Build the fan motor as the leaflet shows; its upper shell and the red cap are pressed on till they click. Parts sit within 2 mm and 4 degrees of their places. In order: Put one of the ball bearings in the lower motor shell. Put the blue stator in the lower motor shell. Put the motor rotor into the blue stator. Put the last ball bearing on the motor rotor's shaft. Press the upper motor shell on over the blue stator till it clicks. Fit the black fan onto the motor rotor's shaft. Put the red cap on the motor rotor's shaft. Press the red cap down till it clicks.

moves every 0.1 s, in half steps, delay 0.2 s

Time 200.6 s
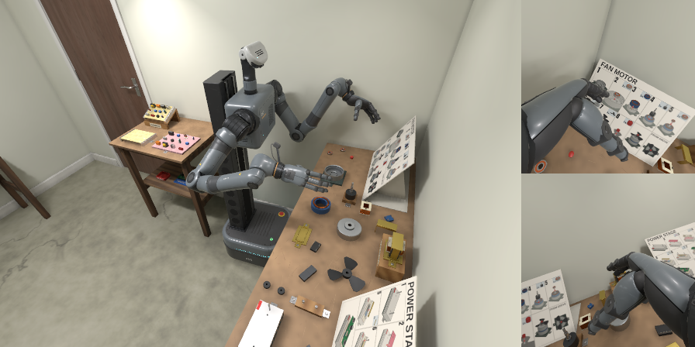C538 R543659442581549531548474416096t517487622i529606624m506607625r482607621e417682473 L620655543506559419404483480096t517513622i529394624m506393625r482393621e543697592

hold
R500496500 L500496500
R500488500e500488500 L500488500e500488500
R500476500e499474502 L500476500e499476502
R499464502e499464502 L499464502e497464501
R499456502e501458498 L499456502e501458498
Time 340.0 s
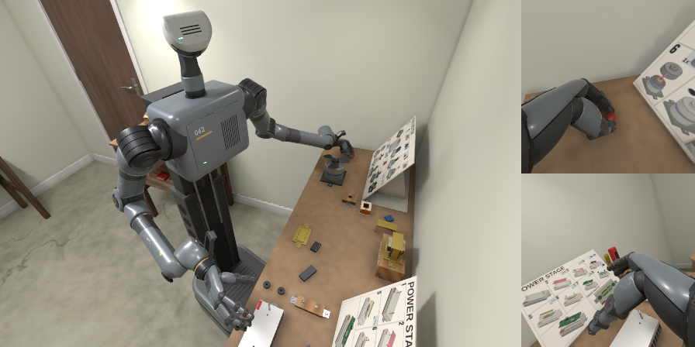C538 R481670334591539486494478403096t517487622i529606623m506607625r482607621e370652419 L613717557550576459452484414003t515467623i525440624m506456570r487460561e495650529

L500468500m500500497r500499498
L500480500
L500494500t501495499r500499500
Le500494507
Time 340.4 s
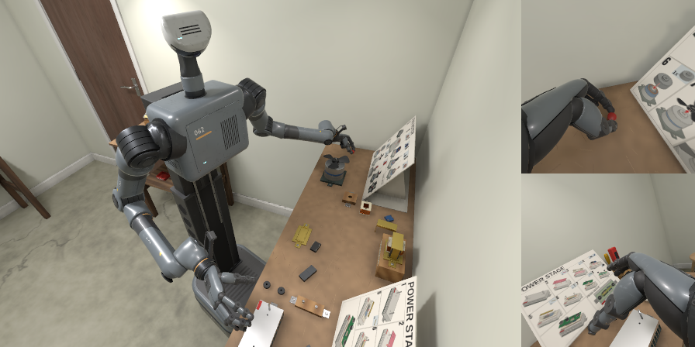C538 R481670334591539486494478403096t517487622i529606623m506607625r482607621e370652419 L613709557550576459452485414004t517468623i525439625m506456566r487459558e492649531

hold
hold
L499478494500498500500
L499454487500494500500
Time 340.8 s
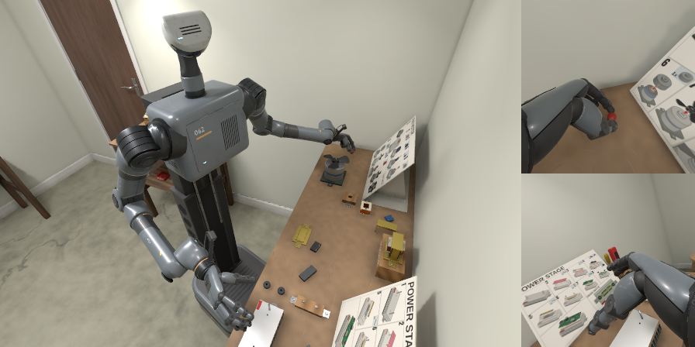C538 R481670334591539486494478403096t517487622i529606623m506607625r482607621e370652419 L613709557550576459452485414004t517468623i525439625m506456565r487458558e492648532

L496428481500488500500
L488414474500484500500
L475412461500480500500
L461422450498478499500t501493498i499507498r500499499
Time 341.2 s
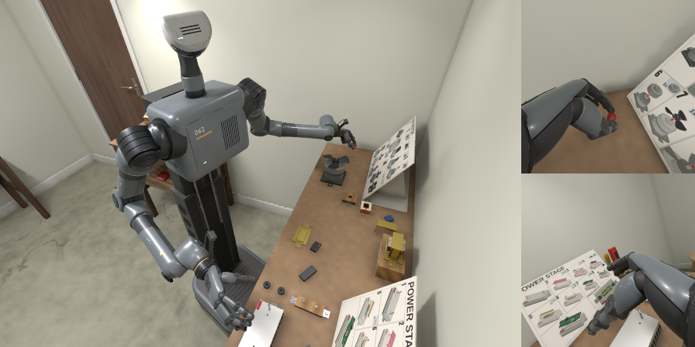C538 R481670334591539486494478403096t517487622i529606623m506607625r482607621e370652419 L612697554552576462458485411004t517468623i525439625m506456565r487458559e488649532

L444444439498480499500t501492498i499508498m500500499e445518470
L430466435500480500500t501490497i499509497e438518463
L425486434500482500500t502489497i499510496m500499499r500500499e435516457
L427500440500484500500t503488497i499511496e434500477
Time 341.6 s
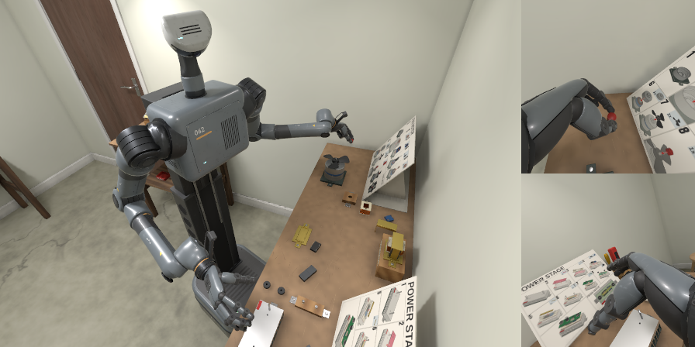C538 R481670334591539486494478403096t517487622i529606623m506607625r482607621e370652419 L602683543558576470472484405004t516468623i525439625m506456565r487458558e479652527

L439506450498488499500e445486501
L457508464498492499500m500500499e460484511
L477506481500496500500e481490507
L493504493t502490497i499509497r500499499e495496504
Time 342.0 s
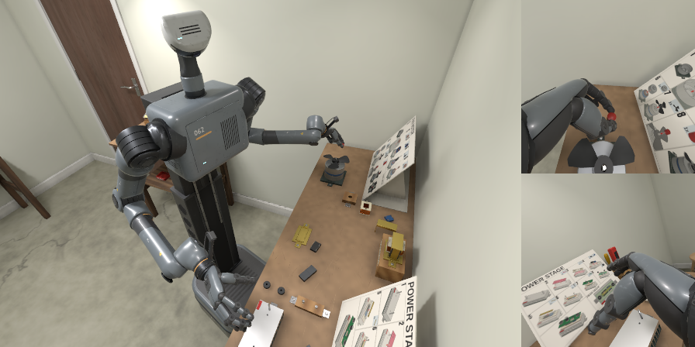C538 R481670334591539486494478403096t517487622i529606623m506607625r482607621e370652419 L588682531562576477483485403004t516467623i525440624m506455564r486458557e465653522

Lt502495498i499505498e501498503
Lt502496499i499504499m500500501r500500501
Lm500500502
hold
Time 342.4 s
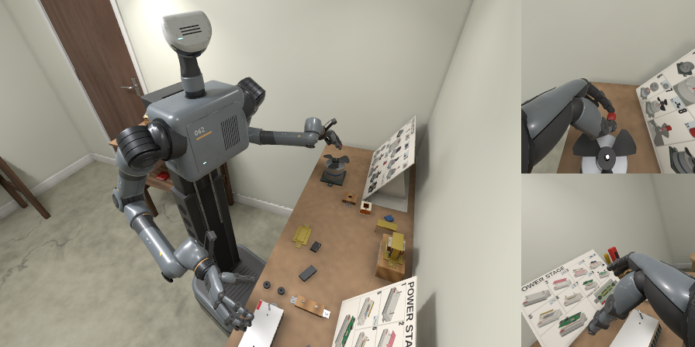C538 R481670334591539486494478403096t517487622i529606623m506607625r482607621e370652419 L586683530562576478484485402004t516468623i525439624m506455563r486457556e463651523

Lr500501501
hold
hold
L492502486e495492508
L483506471e489484517
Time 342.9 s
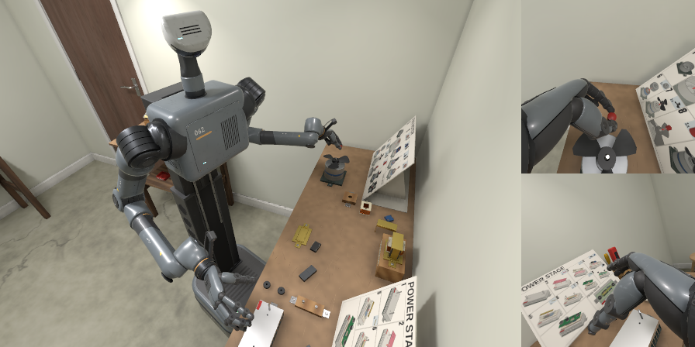C538 R481670334591539486494478403096t517487622i529606623m506607625r482607621e370652419 L586683530562576478484485402005t517468623i525439625m506455565r487458558e463651523

L473510457e485478524
L470512450e483484515
L474510455e485494498
L481510467m500501501e488500490
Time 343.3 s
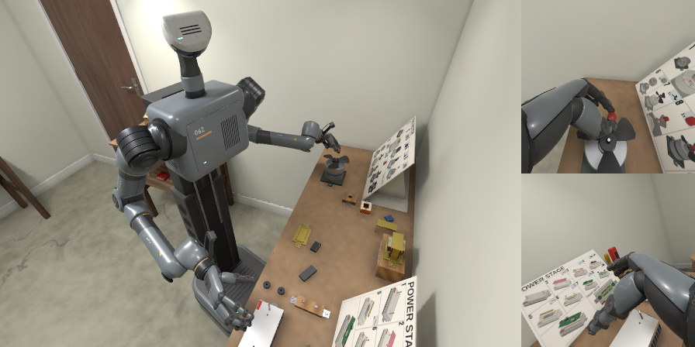C538 R481670334591539486494478403096t517487622i529606623m506607625r482607621e370652419 L582685523562576478484485402005t517468623i525439625m506455565r487458558e460648526

L490516482e494498499
L496522495e502496508
L500522500e503496507
L502516501
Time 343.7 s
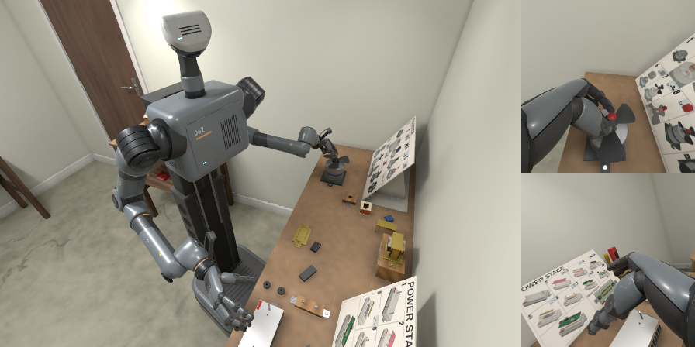C538 R481670334591539486494478403096t517487622i529606623m506607625r482607621e370652419 L579688517562576478484485402004t517468623i525439625m506456566r487458558e458648526

L500510500
hold
hold
hold
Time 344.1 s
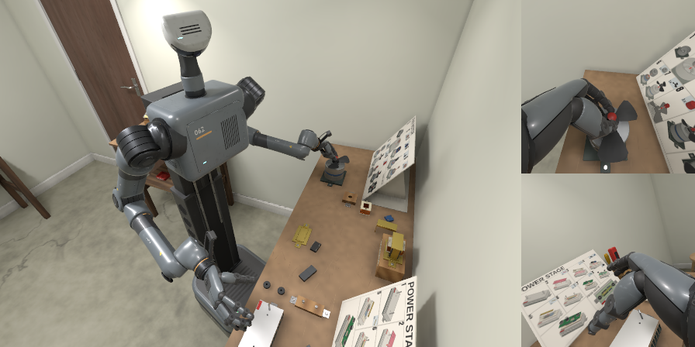C538 R481670334591539486494478403096t517487622i529606623m506607625r482607621e370652419 L579691517562576478484485402004t517468623i525439625m506456566r487458558e458647526

Lt501496499i500504499
Lt500499500i500501500
Lt500501500i500499500
Lt500501500i500499500
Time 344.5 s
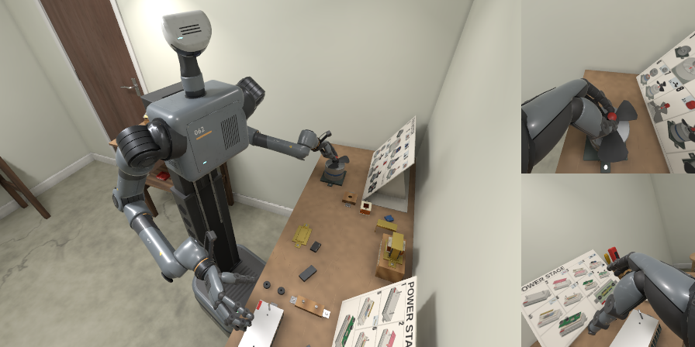C538 R481670334591539486494478403096t517487622i529606623m506607625r482607621e370652419 L579691517562576478484485402004t517468623i525439625m506456566r487458558e458647526

Lt500502500i500498500
Lt500503500i500498500
Lt500503500i500497500
Lm500500504r500501503
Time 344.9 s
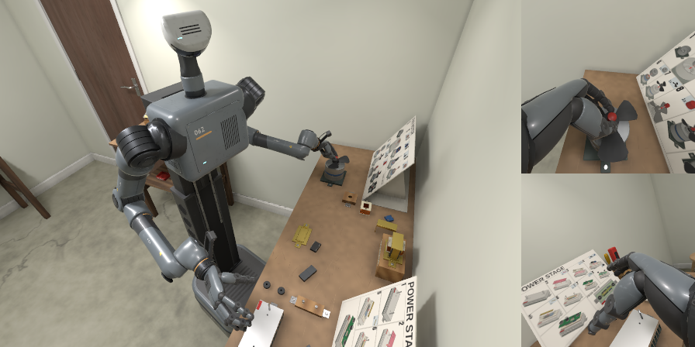C538 R481670334591539486494478403096t517487622i529606623m506607625r482607621e370652419 L579691517562576478484485402007t517470624i525437625m506456566r487458558e458647526

Lt500502500m500500506r500501505
Lm500500506r500501506
L500496500t500502500i500498500m500500505r500501505
L500482500501500503500t500507500i501493500
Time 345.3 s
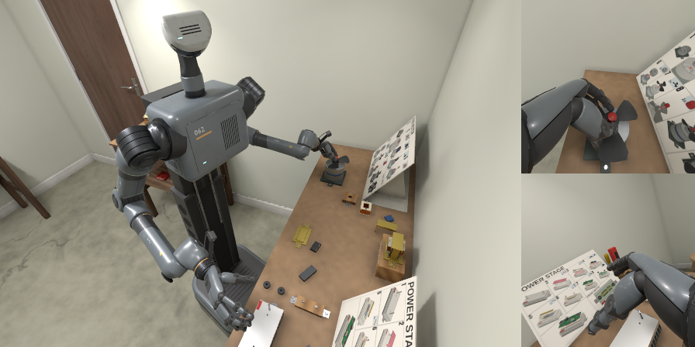C538 R481670334591539486494478403096t517487622i529606623m506607625r482607621e370652419 L579691517562576478484485402011t517473624i525434625m506456571r487459562e458647526

L499470497503502507500t500507500r500500502
L498472492509508513500m500500501
L497480486515514521500e530492528
L495484485517516525500e536492529
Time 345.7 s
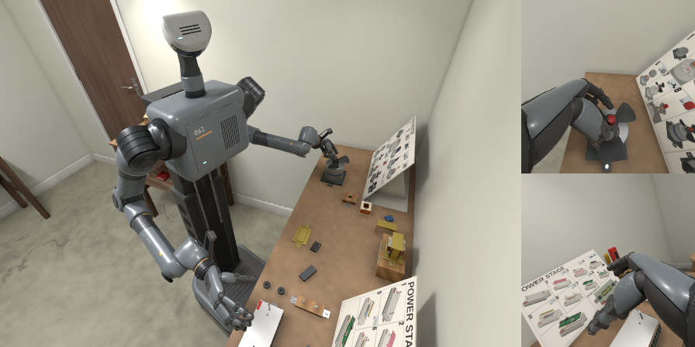C538 R481670334591539486494478403096t517487622i529606623m506607625r482607621e370652419 L578687516559578479483486402021t517479624i526428625m506456574r487460566e459647527

L495486485517516525500e537494523
L493488484517516525500e539496520
L495490482517516525500e542496517
L495490485516514524500e542498512
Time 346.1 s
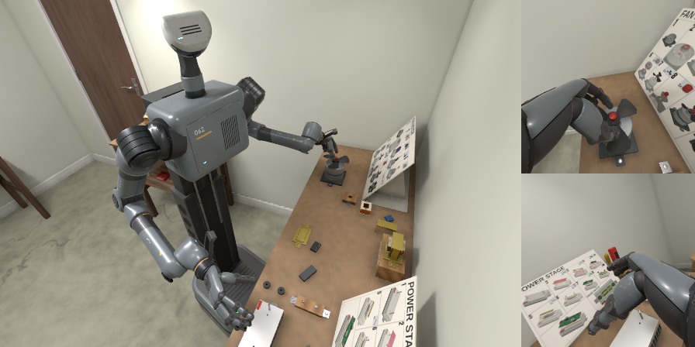C538 R481670334591539486494478403096t517487622i529606623m506607625r482607621e370652419 L577684513542589484473495404022t517480623i526427625m506456575r487460566e466646532

L497492489513512520500e537498509
L500494493509506513500
L499498497502502504500
hold
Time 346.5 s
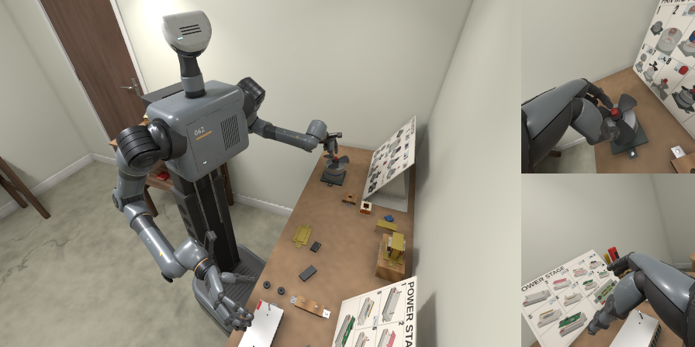C538 R481670334591539486494478403096t517487622i529606623m506607625r482607621e370652419 L575682511525596491464501407022t517480623i526427625m506456575r487460566e474645535

hold
hold
hold
hold
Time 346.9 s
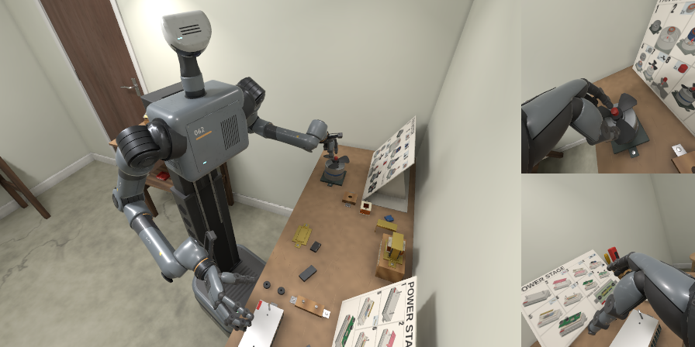C538 R481670334591539486494478403096t517487622i529606623m506607625r482607621e370652419 L575682511525596491464501407022t517480623i526427625m506456575r487460566e475645536

L503512499
L504526500
L503528499
L501524498
L500522500
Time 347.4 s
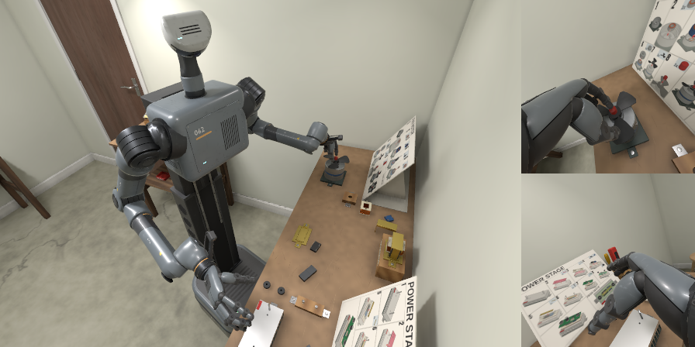C538 R481670334591539486494478403096t517487622i529606623m506607625r482607621e370652419 L576685511525596491464501407022t517480623i526427625m506456575r487460566e475646535

L497526501
L500534500e499500502
L502540501
Li500498501
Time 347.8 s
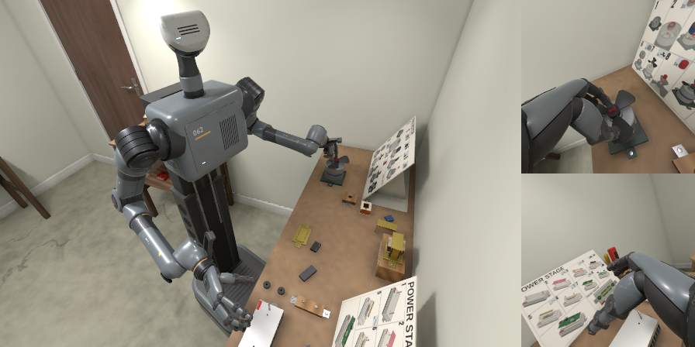C538 R480670334591539486494478403096t517487622i529606623m506607625r482607621e370652419 L576687510527596492464503407022t517480623i526428624m506456575r487460566e475646534

L500538500i500497501
hold
Li500496502
hold
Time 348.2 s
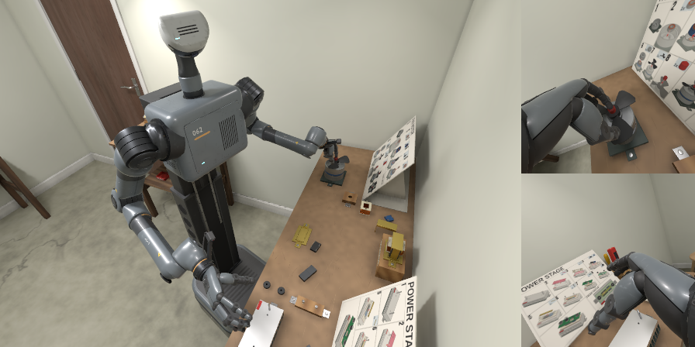C538 R480670333591539486494478403096t517487622i529606623m506607625r482607621e370652419 L576688510529596494464504407021t517480623i526429624m506456575r487460566e475646535

hold
L501516503i500496502
L501496503
L501478503i500497502
L497464501e503494507
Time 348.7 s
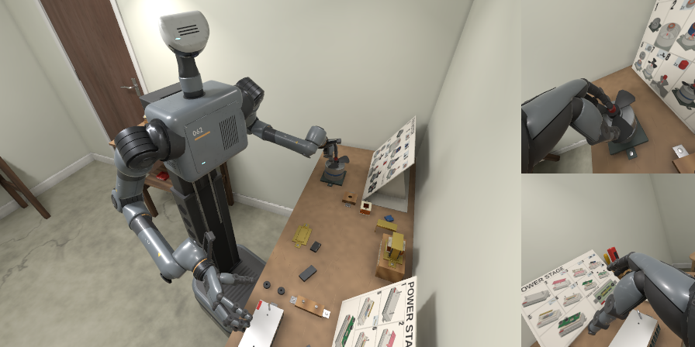C538 R480670333591539486494478403096t517487622i529606623m506607625r482607621e370652419 L576687510527596493464503407022t517480623i526427625m506456575r487460566e475646535

L494470499i500502499
hold
hold
hold
